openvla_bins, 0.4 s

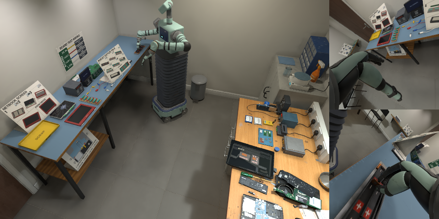R -361 -851 2866, -1 76 65, -30 61 -73, 10, tips 12 28 105, 20 50 105, 6 51 106. L -172 -447 1996, 2 72 70, 85 -38 37, 81, tips 13 10 103, 18 -89 104, 3 -89 105. Base. Camera 1413, -2 -72 -70

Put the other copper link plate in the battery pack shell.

128 121 122 128 128 128 44 128 126 128 128 130 128 128 128 128 128 128 128 128 128 128 255 128 128 128 128 128 128 128 128 128 128 128 128
